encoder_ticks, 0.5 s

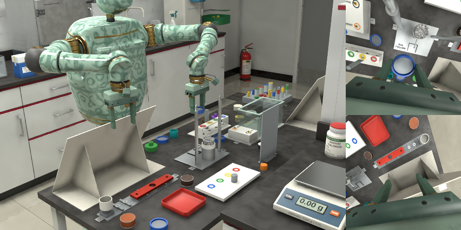R joints 109 57 -103 95 130 -105 84, 502 -342 277, 0 0 -100, -25 -97 0, 67. L joints 104 24 -109 95 121 -88 94, 484 98 200, 0 0 -100, 0 -100 0, 57. Torso joints 341. Base. Camera 1520 -1208 794, -63 69 -35, 75 66 -3
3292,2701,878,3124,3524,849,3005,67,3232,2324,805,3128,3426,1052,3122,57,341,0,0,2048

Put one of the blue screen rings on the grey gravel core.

3292,2702,878,3124,3525,849,3005,67,3106,2138,842,2743,3414,1054,2944,43,341,0,0,2048
